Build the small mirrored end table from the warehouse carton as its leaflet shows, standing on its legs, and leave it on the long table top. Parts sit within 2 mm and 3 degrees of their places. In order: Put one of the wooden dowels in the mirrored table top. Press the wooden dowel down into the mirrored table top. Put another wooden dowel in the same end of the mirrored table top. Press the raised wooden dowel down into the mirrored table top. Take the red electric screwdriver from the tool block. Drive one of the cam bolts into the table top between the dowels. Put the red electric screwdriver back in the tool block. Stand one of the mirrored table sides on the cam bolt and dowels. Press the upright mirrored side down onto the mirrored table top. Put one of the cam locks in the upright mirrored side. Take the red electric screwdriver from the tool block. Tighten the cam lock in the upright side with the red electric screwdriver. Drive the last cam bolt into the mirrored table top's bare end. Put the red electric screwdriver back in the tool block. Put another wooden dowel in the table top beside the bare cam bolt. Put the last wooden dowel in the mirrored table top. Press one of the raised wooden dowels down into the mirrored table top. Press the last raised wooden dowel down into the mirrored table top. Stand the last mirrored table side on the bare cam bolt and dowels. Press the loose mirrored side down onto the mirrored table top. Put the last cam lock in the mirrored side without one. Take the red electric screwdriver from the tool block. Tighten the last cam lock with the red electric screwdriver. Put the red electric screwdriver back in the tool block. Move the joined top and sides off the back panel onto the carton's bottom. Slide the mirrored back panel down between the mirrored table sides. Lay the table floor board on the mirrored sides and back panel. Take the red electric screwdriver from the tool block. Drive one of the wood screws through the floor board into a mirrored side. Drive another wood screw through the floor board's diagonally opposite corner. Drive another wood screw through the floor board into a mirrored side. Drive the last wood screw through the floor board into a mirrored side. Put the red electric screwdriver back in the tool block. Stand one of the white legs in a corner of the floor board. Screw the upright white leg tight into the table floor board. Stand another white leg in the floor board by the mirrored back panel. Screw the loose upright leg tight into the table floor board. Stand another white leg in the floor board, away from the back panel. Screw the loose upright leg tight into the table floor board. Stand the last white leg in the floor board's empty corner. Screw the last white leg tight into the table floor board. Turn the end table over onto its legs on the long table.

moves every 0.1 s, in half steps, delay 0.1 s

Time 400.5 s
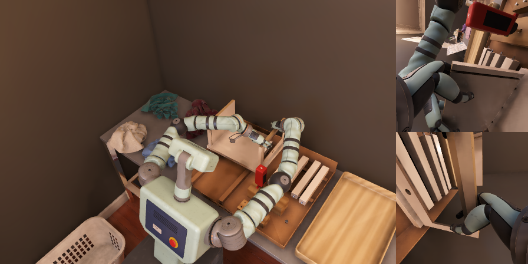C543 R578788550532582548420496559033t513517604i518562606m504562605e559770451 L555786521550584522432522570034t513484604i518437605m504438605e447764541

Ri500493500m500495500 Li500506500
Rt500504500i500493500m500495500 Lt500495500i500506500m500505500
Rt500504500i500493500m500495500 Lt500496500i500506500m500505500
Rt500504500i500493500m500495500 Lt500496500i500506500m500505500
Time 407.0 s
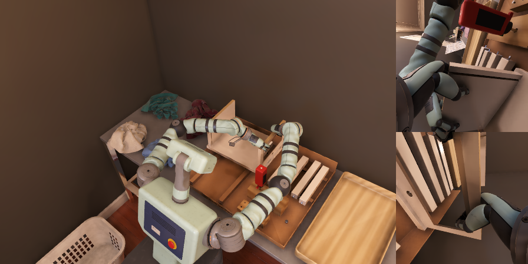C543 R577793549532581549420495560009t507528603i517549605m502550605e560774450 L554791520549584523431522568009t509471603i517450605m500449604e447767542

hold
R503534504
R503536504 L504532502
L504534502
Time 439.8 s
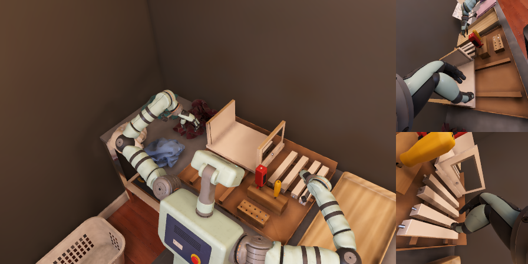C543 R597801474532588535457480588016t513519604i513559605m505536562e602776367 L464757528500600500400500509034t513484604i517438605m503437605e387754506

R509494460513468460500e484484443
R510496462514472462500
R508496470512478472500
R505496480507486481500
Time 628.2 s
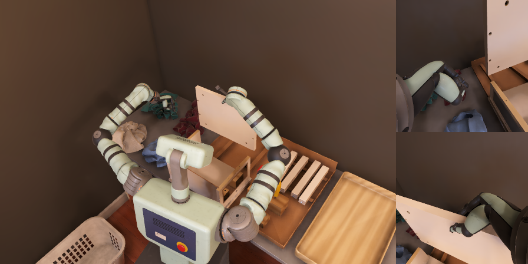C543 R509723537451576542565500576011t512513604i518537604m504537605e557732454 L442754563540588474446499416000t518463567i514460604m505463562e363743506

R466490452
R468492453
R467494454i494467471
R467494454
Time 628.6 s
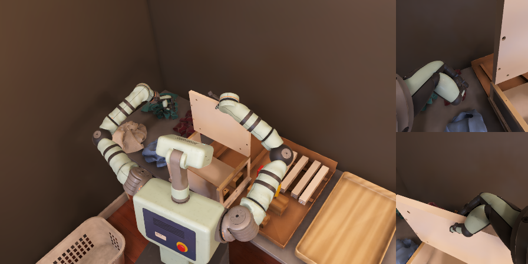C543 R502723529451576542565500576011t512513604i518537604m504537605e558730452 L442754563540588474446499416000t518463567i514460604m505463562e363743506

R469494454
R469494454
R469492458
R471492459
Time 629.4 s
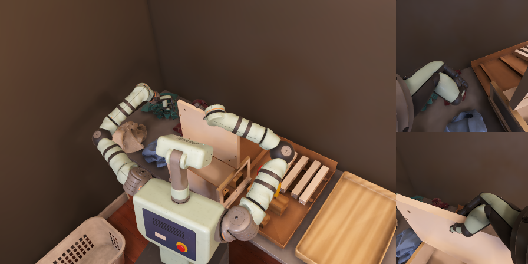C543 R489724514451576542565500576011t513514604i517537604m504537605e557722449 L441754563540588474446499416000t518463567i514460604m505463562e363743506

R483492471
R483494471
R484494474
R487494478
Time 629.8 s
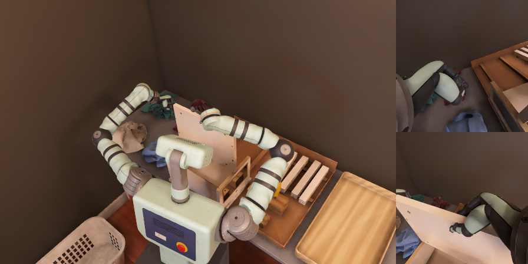C543 R484725508450576542565500576011t513514604i517537604m504537604e556718448 L441754563540588474446499416000t518463567i514460604m505463562e363743506

R488492479
R490492479i494466469
R493494483e496502504
R495494484
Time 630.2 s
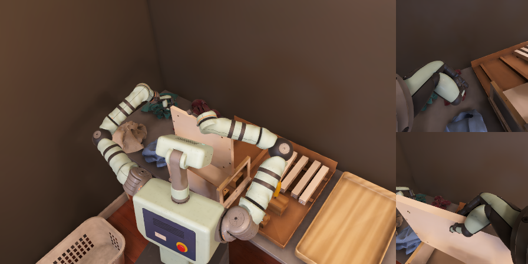C543 R482725505451576542565500576011t513513604i517537604m504537604e555716448 L441754563540588474446499416000t518463567i514460604m505463562e363743506

R494494486
R496492489
R498492490
hold
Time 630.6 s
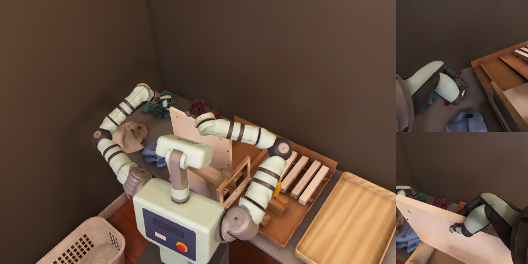C543 R480725504450576542565500576011t513513604i517537604m504537604e554716448 L441754563540588474446499416000t518463567i514460604m505463562e363743506

hold
hold
hold
hold
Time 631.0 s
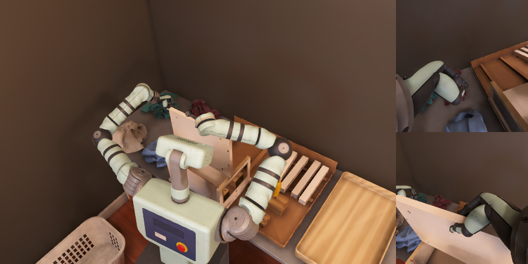C543 R480725503450576542565500576011t513513604i517537604m504537604e554716448 L441754563540588474446499416000t518463567i514460604m505463562e363743506

R501494494
R498498495
R498504495498498499500
R499506493
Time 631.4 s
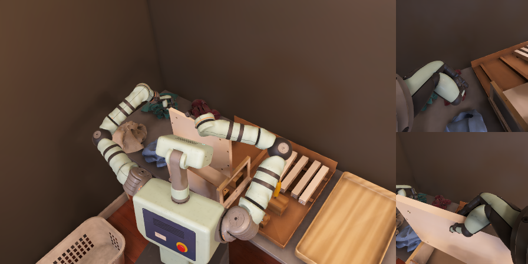C543 R480726503451576541564500577011t513513604i517537604m504537604e554716448 L441754563540588474446499416000t518463567i514460604m505463562e363743506

R502504496499500502500
R507502499496500504500
R513500506493500505500
R519498512492500507500i493466468m503477479
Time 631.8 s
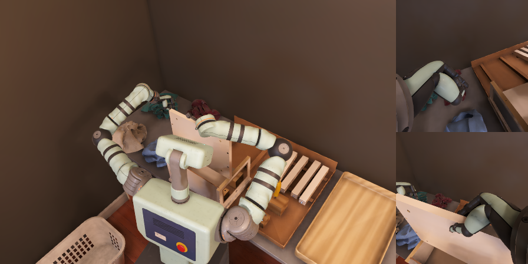C543 R480729504449577539564503577011t513513604i517537603m504537604e555717449 L441754563540588474446499416000t518463567i514460604m505463562e363743506

R520500514491500509500
R521500517489500508500
R522500522489500508500
R525502526488500512500
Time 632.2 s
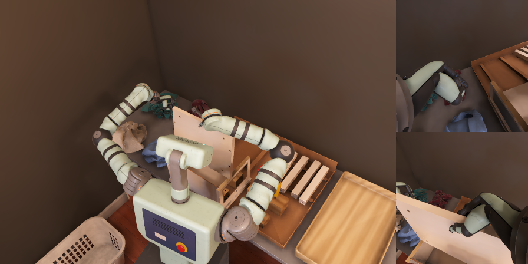C543 R484729508445576534563512576011t513513604i518537603m504537604e557721449 L441754563540588474446499416000t518463567i514460604m505463562e363743506

R529506528485500513500e505534512
R531508529485500513500
R530510530485500513500
R530510530485502513500
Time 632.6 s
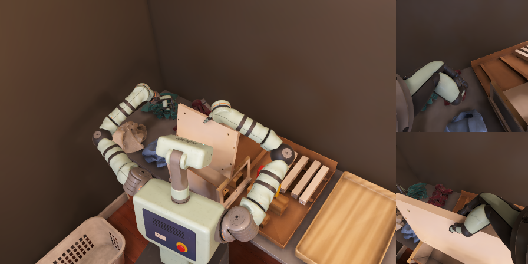C543 R490732516437574525561527574011t513513604i518537603m504537604e558727451 L441754563540588474446499416000t518463567i514460604m505463562e363743506

R531512529485502513500
R529514528484500514500
R527518527484500514500
R527520527487500513500
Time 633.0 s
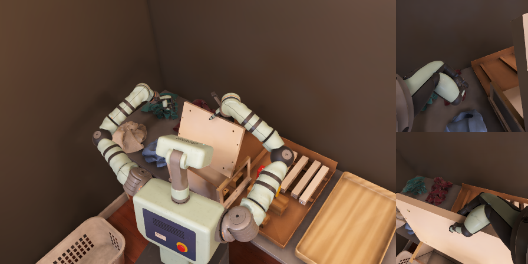C543 R496736523430570515558543570011t513513604i518537603m504537604e559732452 L441754563540588474446499416000t518463567i514460604m505463562e363743506

R527522527485502513500
R526522524485502513500
R523520520488500512500 L500496496
R520520519488500510500
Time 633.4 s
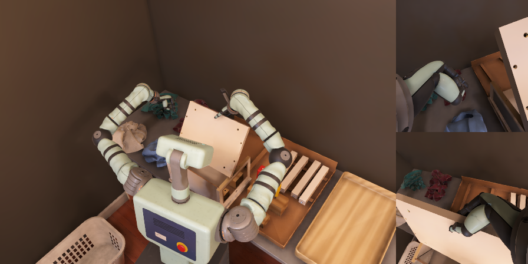C543 R501741529423563508553556564011t514513604i518537604m504537604e558736454 L442754563540588474446499416000t518463567i514460604m505463562e363743506

R517518515489502508500
R514514512492502507500
R510510507493500505500
R507506504496500504500
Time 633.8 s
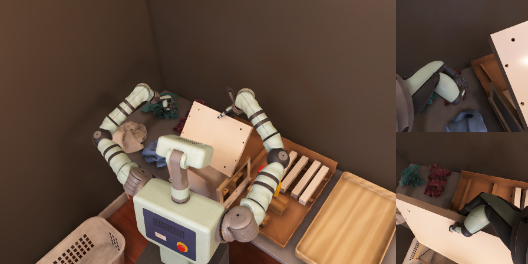C543 R505746533418558502548566558011t514513604i518537604m504537604e555739457 L442754563540588474446499416000t518463567i514460604m505463562e363743506

R504500500
hold
hold
hold
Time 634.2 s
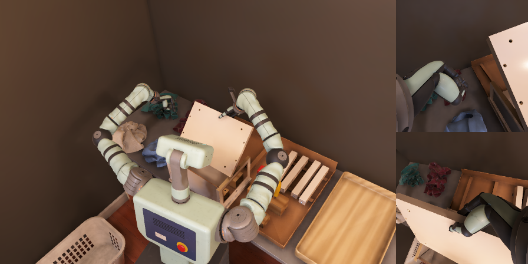C543 R505747534418557502547567558011t514513604i518537604m504537604e555740457 L442754563540588474446499416000t518463567i514460604m505463562e363743506

hold
hold
Re498492499
Re500476496
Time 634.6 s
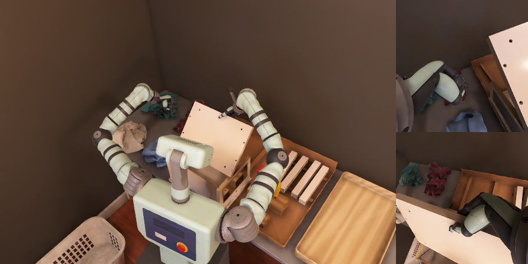C543 R505747534418557502547567558011t514513604i518537604m504537604e555740457 L442754563540588474446499416000t518463567i514460604m505463562e363743506

Re503466490
R500494496501502498500e504468488
Re501482494
R502496496t506553471i493466468
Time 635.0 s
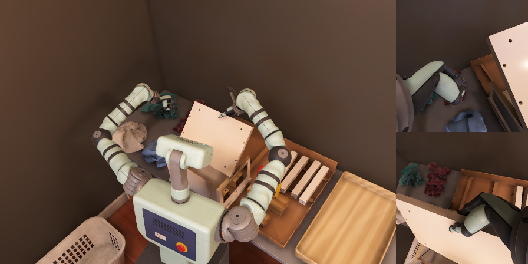C543 R505747534418557502548566558011t514513604i518537604m504537604e557734454 L442754563540588474446499416000t518463567i514460604m505463562e363743506

hold
hold
hold
R503498495497500501500
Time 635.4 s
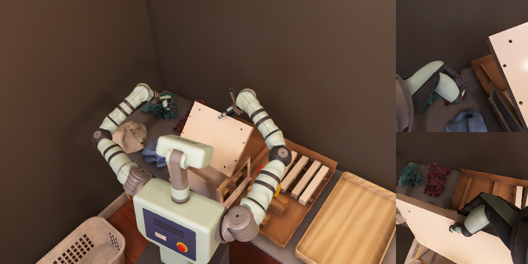C543 R505747534418557502548566557011t514514604i518537604m504537604e557733454 L442754563540588474446499416000t518463567i514460604m505463562e363743506

R504504496496500503500
R504512496494500504500
R503518495492500507500
R500524496488500510500
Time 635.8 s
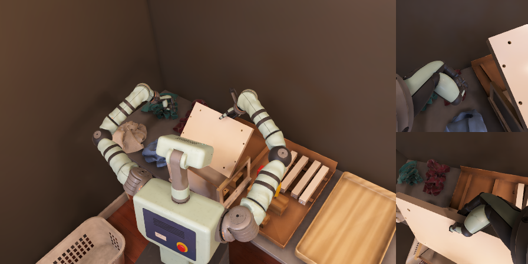C543 R506749534416555500546570555011t514514604i518537604m504537604e557734454 L442754563540588474446499416000t518463567i514460604m505463562e363743506

R500526496486500511500
R500528496488500510500
R501530494488500510500
R499530493486500511500
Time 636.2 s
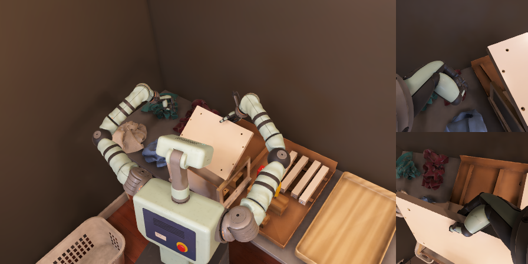C543 R506756534412547495539579547011t514514604i518537604m504537604e557739456 L441754563540588474446499416000t518463567i514460604m505463562e363743506

R499532493486502511500
R495530491488500510500
R495530491488500510500
R496530489488500510500
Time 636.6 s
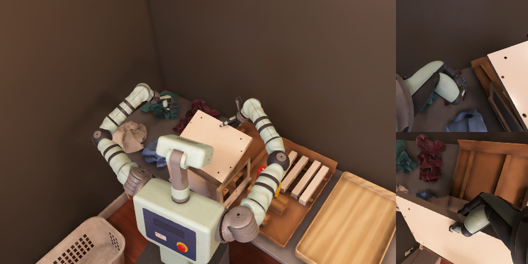C543 R505764533408537490531587537011t514514604i518537604m504537604e556745457 L442754563540588474446499416000t518463567i514460604m505463562e363743506

R495528488489500508500
R495528488489500508500
R495528488489500508500
R493528488489500508500
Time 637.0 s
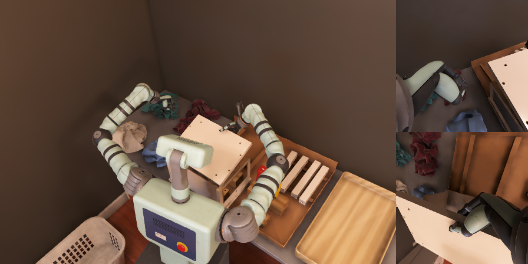C543 R504771531405530487525592530011t514514604i518537604m504537604e556749457 L442754563540588474446499416000t518463567i514460604m505463562e363743506

R492528485489500508500
R494526486490498506500
R494524486492498507500
R494518486493500505500e492528503
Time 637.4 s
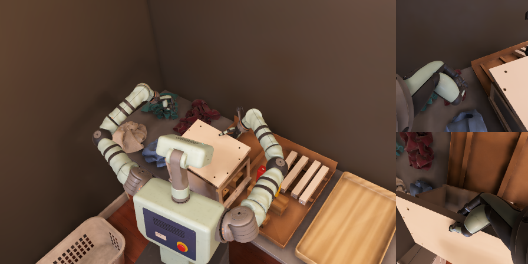C543 R502777530404522485518596522011t514514604i518537604m504537604e556754457 L442754563540588474446499416000t518463567i514460604m505463562e363743506

R492514485494500504500e490528502
R494510486496500503500
R496506489497500501500
hold
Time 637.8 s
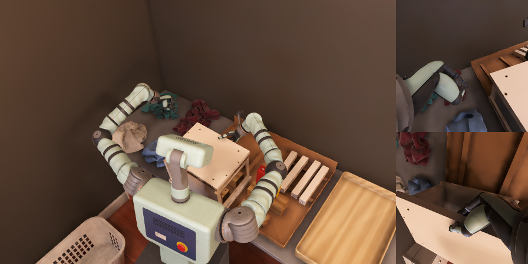C543 R501781528403517484514597517011t514514604i518537604m504537604e556760457 L442754563540588474446499416000t518463567i514460604m505463562e362742506

hold
hold
R499494493
hold
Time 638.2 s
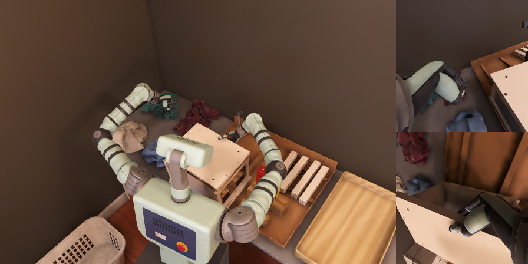C543 R501782528403517484514598517011t514513604i518537604m504537604e556760457 L442754563540588474446499416000t518463567i514460604m505463562e362743506

hold
hold
R503498495
R505500498500498500500
R506500501497498501500
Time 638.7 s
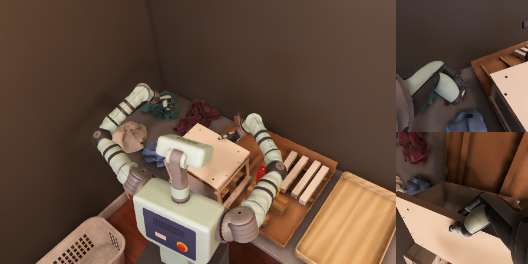C543 R501782528403517484514598516011t514514604i518537604m504537604e556760457 L442754563540588474446499416000t518463567i514460604m505463562e362743506

R504502500497500501500
R504502500e482512509
R504500500500500500500
R504502497497500501500t505553471i493466468
